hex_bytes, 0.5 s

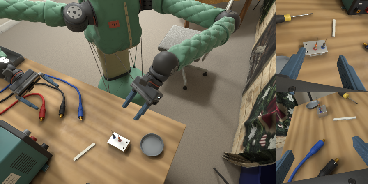R -408 574 436, 82 42 -40, -47 8 -88, 110. L -46 551 340, -60 64 -49, -63 0 78, 60. Camera 704, -3 79 61, 100 4 0

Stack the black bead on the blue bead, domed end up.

done
